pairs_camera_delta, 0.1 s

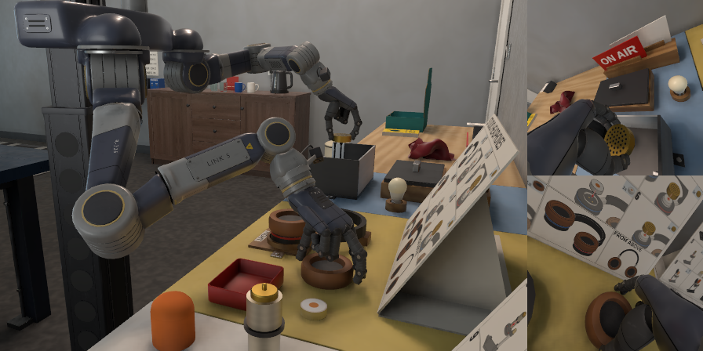R 114 155 777, -1 97 26, 78 17 -60, 96, tips 15 -12 123, 24 105 125, 7 107 125, -10 41 63, -22 39 58. L 218 -114 1245, -1 97 26, -98 5 -19, 44, tips 15 -17 124, 23 -76 125, 5 -77 125, -10 -43 56, -22 -42 51. Base. Camera 373, 1 -97 -26

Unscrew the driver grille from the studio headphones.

R: position x=+0 y=+0 z=-1 rotation rx=+0.1 ry=+0.0 rz=+0.0 thumb thumb_x=+0 thumb_y=+0 thumb_z=+0 index index_x=+0 index_y=+1 index_z=+0 middle middle_x=+0 middle_y=+0 middle_z=+0 ring ring_x=+0 ring_y=+0 ring_z=+2 little little_x=+1 little_y=+0 little_z=+2 | L: position x=-1 y=+0 z=-2 grip=-15 thumb thumb_x=+4 thumb_y=-42 thumb_z=-15 index index_x=-1 index_y=+22 index_z=-5 middle middle_x=+0 middle_y=+22 middle_z=-7 ring ring_x=+0 ring_y=+1 ring_z=+1 little little_x=+0 little_y=+0 little_z=+0 | base forward=+0 left=+0 turn_left=+0.0
